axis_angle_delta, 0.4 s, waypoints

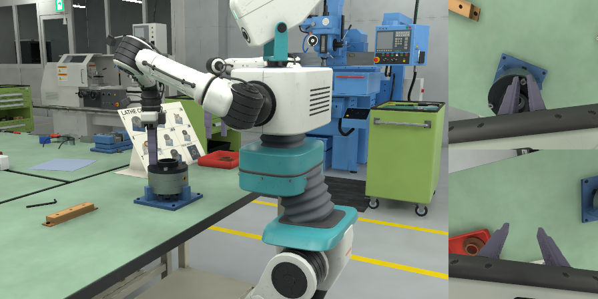R 424 -260 979, 0 0 -100, 35 94 0, 64. L 482 51 931, -1 0 -100, 50 -86 0, 17. Base. Camera -457 1191 1256, 49 -85 -20, -86 -50 0

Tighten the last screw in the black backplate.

right position: 0.0 0.0 0.0; rotation: -0.86 -0.46 0.23 0.1; gripper: 6.5
left position: 0.0 0.0 0.1; rotation: 0.01 -0.02 1.00 17.5; gripper: 0.0
base: 0.0 0.0 0.0
